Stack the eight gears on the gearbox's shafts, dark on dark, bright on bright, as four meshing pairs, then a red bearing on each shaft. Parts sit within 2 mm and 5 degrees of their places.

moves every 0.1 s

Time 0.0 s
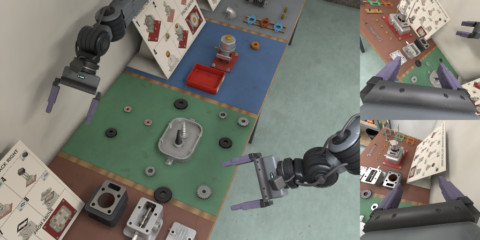C552 R428693403468564430407464510094e491645519 L534699357416554507480458589094e635621401

hold
B500501498
B499503493
B498506487
B496508480
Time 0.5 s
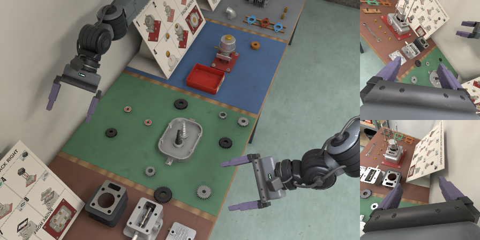C552 R428693404466564431407464512094e493645519 L532699357416554508482458589094e635621398

B495511473
B495514466
B494517460
B493520455
B493522449
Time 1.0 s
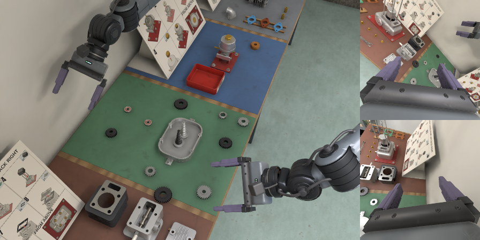C552 R429693420456564437410464526094e508645523 L524699356418554521496458591094e633621384

B492524444
B491526439
B491528434
B491530430
B490531427
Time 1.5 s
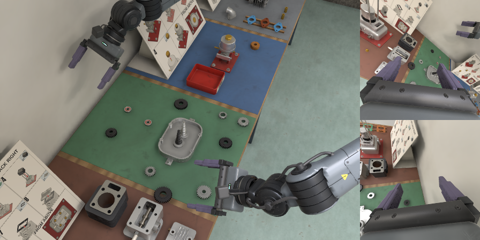C552 R434692443442564450420464547094e536645524 L511699358426554541519458589094e624621359

B489532424
B489534422
B489535420
B489535418
B489536417
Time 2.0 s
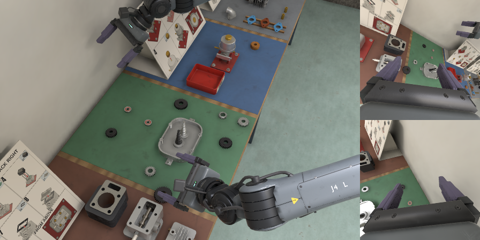C552 R447693467430564467435464567094e570645515 L498699364440554559542458580094e604621332

B489536416
B489536417
B489535417
B489535419
B489534421
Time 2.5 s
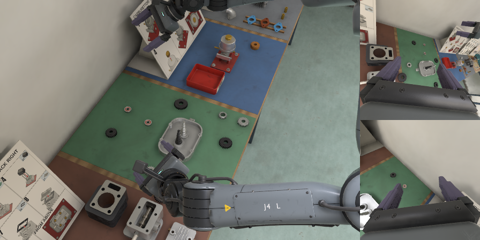C552 R472693491423564493463464585094e602645496 L485699376464554576567458561094e576621311

B489533423
B490532426
B490530430
B491528433
B491526438
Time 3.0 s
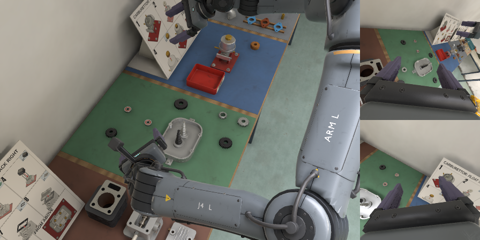C552 R497693502425564514487464592094e623645472 L478699389486554583581458541094e547621301

B492525443
B492523448
B493520453
B494517458
B495515465
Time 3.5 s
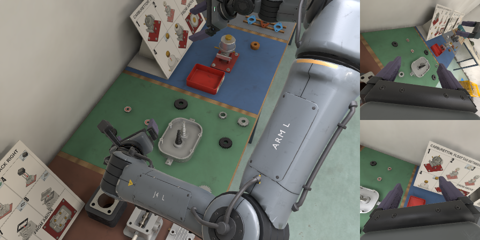C552 R514693506428564528504464593094e633645452 L475699398502554584587458525094e526621299

B495512471
B496509478
B498506484
B499504491
hold
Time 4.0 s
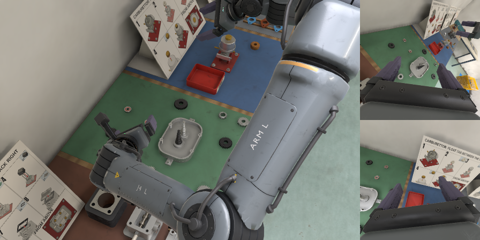C552 R520693506430564533510464593094e636645443 L474699401507554584589458519094e517621299

hold
hold
hold
hold
R500498500507493500500 L509500509500501501460
R501496500514486500500 L520499518499502502460
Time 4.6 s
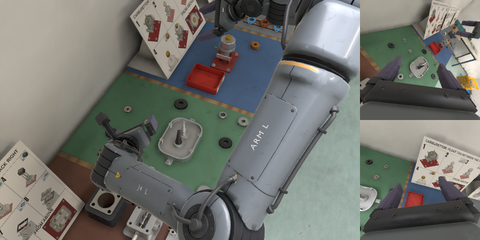C552 R520692506429563532506460591094e637645444 L475698402507554584589459519094e518622299

R503494501523478500500 L531500528498503504460
R502493500530473500500 L536499533498504506500
R502492500533471499500 L540499536498505507500
R502491499533472500500 L540499536497505507461
R503491498534473501500 L539499536497505507500
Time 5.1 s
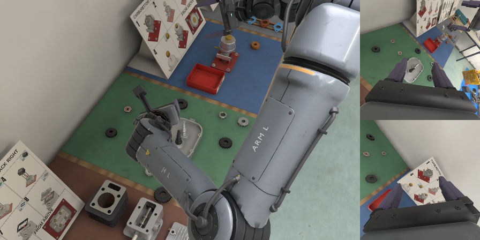C552 R521689506416548525473423557094e650642462 L492698418508558581594468514064e521628303

R503492498535474501500 L540499536498505507500
R503493499536475501500e515488539 L540499536498505507500
R503492499536476502500e513487539 L540499535497505507500
R503492499537477503500e510486537 L539499536497505507500
R504493498537478503500 L539499536497505506500
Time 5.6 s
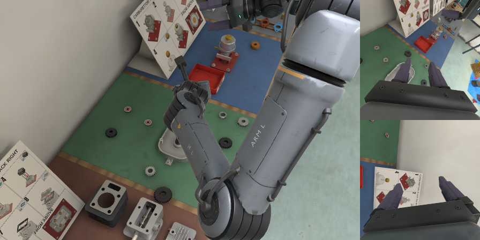C552 R523684505405531507468409472094e658635482 L516698441507564577598483505046e526638314

R504493498537479503500 L539499536498505507500e515520529
R504493498537479504500 L540499535498505507500e517520530
R505493498538479505500 L540499535497505506500e515518532
R504493498538480506500 L537498535497504507500
R504493498538481506500 L531498529498504506500
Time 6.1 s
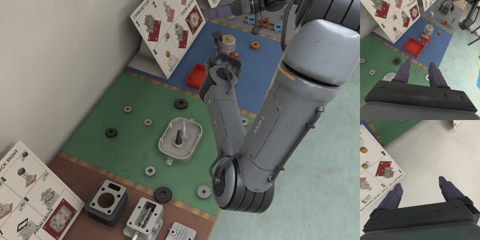C552 R525680504403522488500452412094e659626501 L537697461505568573600496497046e533648332

R505494498538481507500 L524499521499503504500e495503524
R504494498537481508500 L515500514499502503500e487499517
R504494498537481508500 L508500508e490499511
R506495498538481508500 L504500503
R506495498538481509500 L501500500
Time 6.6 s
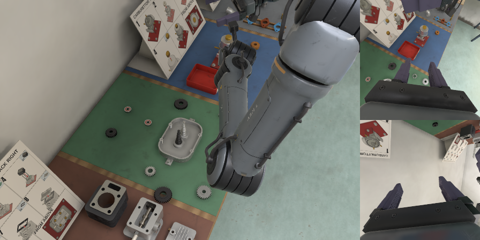C552 R528677503408523469536523410094e655615518 L544697468505570571600500493046e530649340

R505494498537481510500
R505494499536481511500
R506495499536481511500
R507495499536481512500
R506495499536480512500
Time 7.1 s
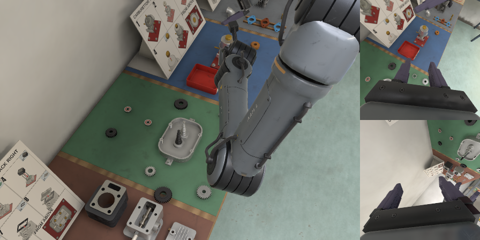C552 R532674503416530455548580464094e649602532 L545697468505570571600500493046e530649340

R506495499536479512500
R506495500535479513500
R507496500535479513500
R507495500534478513500
R507495500534477512500
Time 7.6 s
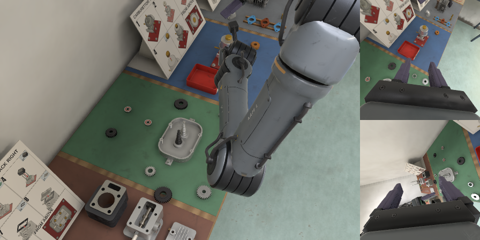C552 R535671503427543447524589540094e642586541 L545697468505570571600500493046e530649340

R507495500534477513500
R508495501533476513500
R508494501532475513500
R507494502532474513500
R507494502532473513500
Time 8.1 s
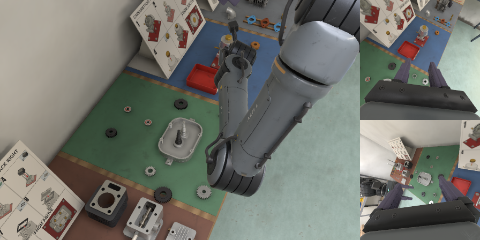C552 R539668503437558447479553582094e633569547 L545697468505570571600500493046e530649340

R507494501530474512500
R507494501525477510500
R506496501519481507500e484475502
R503497501513488505500
R502498500507493503500
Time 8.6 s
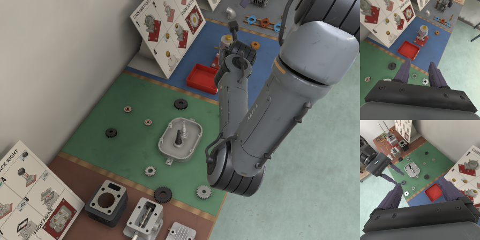C552 R543665504446570453437503577094e625555548 L545697468505570571600500493046e530649340

R502499500503496501500
hold
hold
hold
R500502500 L500501500
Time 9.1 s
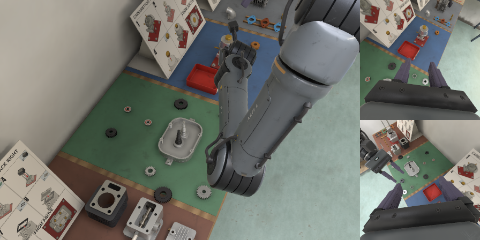C552 R543665504447571453434500575094e624554548 L545697468505570571600500493046e530649340

R500505500e501506500 L500505500e499504501
R500510500e500510500 L500510500e499510501
R500514500e500514500 L500514500e500515500
R500518500e500518500 L500518500e500518500
R500522500e501524500 L500522500e500520500
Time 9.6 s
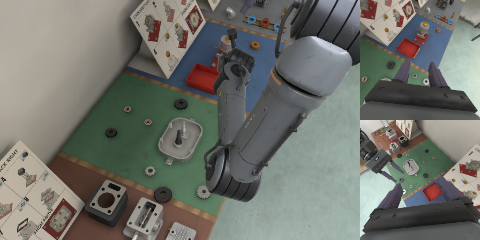C552 R543673504447571453434500575094e625561548 L545705468505570571600500493046e530655340

R500526500e503529501 L500526500e501521501
R499524500e502525500 L501523500e501520500
R499520500e500520500 L501520500e500520500
R500519500e500519500 L499519500e499520500
R500520499e500520500 L499520500e500520500
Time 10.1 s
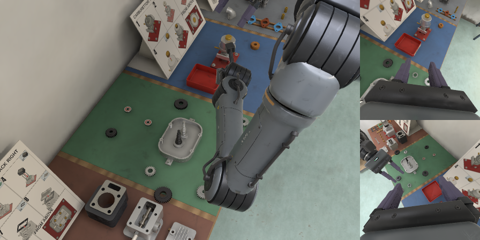C552 R543684504447571453434500575094e625574548 L545716468505570571600500493046e530666340

R500519500e500519500 L500519500e500520500
R500520500e500519500 L500520500e500520500
R500520500e499519500 L500519500e500520500
R500520500e500520500 L500520500e500520500
R500519500e500519500 L500520500e500520500
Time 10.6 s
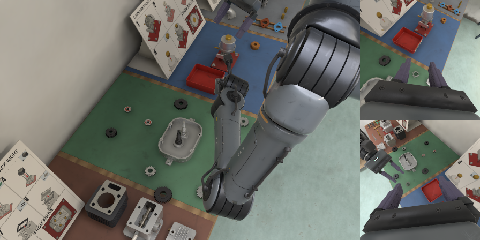C552 R543696504447571453434500575094e625585548 L545728468505570571600500493046e530677340

R500520500e501520500 L500520500e500520500
R500520500e500519500 L500519500e500520500
R500520500e500519500 L500520500e500520500
R501520500e500519500 L500520500e500520500
R500520500e500519500 L500520500e500520500
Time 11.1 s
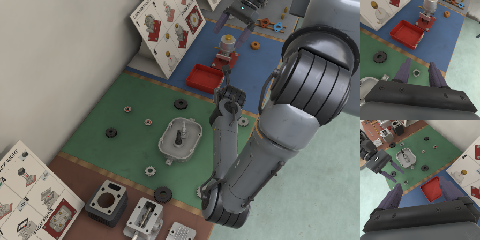C552 R543706504447571453434500575094e625596548 L545738468505570571600500493046e530688340

R500520500e500520500 L500520500e500520500
R500520500e501521500 L500520500e500520500
R500519500e500519500 L500519500e500520500
R500519500e500519500 L500519500e500520500
R500520500e500519500 L500520500e500520500
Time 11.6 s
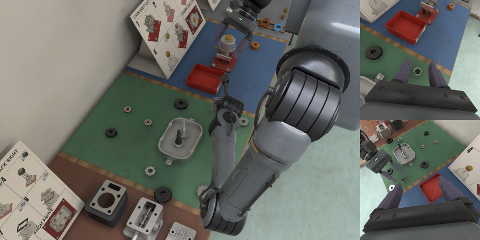C552 R543718504447571453434500575094e625607548 L545750468505570571600500493046e530699340

R500518500e498516500 L500518500e500520500
R500513500e497510499 L500512500e499519500
R499507500e498506499 L500507500e499512500
Le500504500
hold
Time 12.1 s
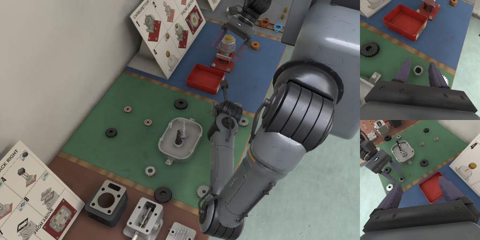C552 R543723504447571453434500575094e624612548 L545755468505570571600500493046e530707340

hold
hold
L500502500
L500510501e494499503
L501518501e489497506
L499518501
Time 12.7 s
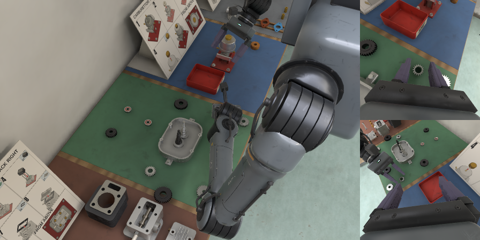C552 R543723504447571453434500575094e624613548 L545759469505570571600500493046e527706341

L500515500
L500510500
L500506500
hold
L500501500
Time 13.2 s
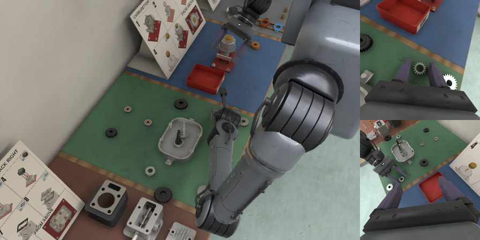C552 R543723504447571453434500575094e624613548 L545764469505570571600500493046e527706342

L501500500500500500475
hold
L500500500
hold
hold
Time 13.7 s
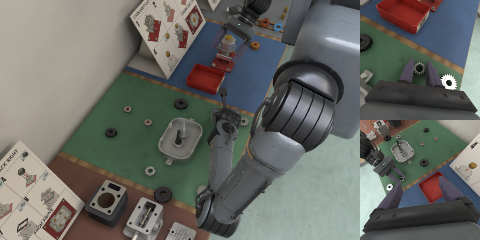C552 R543723504447571453434500575094e624613548 L545764469505570571600500493032e528706342

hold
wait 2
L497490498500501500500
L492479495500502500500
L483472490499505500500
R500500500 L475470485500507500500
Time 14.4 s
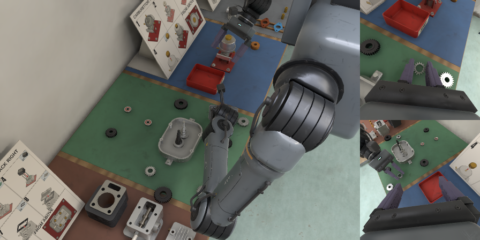C552 R543723504447571453434500575094e625613548 L542758467507570571600500491031e523704339

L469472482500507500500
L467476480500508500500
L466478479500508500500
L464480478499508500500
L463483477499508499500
